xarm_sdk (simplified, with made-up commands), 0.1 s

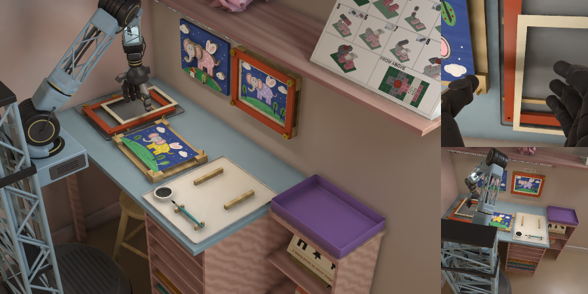R 608 211 109, -1 -8 -100, 6 99 -8, 108, tips 0 -67 176, 30 65 178, 0 65 178, -30 65 178. Base. Camera -567 -1776 1482, 52 63 -58, 77 -64 0
arm.set_servo_cartesian([607.8, 211.2, 109.5, -175.4, -0.2, 176.5])
arm.set_gripper_position(604)
arm.move_thumb(0.0, -66.6, 175.8)
arm.move_index(30.3, 65.0, 178.2)
arm.move_middle(0.0, 64.9, 178.0)
arm.move_ring(-30.3, 64.8, 178.1)
base.move(0.0, 0.0, 0.0)

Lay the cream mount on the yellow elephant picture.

arm.set_servo_cartesian([631.3, 257.3, 108.3, -177.6, 0.2, 177.0])
arm.set_gripper_position(609)
arm.move_thumb(0.0, -67.0, 175.8)
arm.move_index(30.3, 65.4, 178.2)
arm.move_middle(0.0, 65.5, 177.9)
arm.move_ring(-30.3, 65.2, 178.0)
base.move(-0.1, 0.0, 0.0)
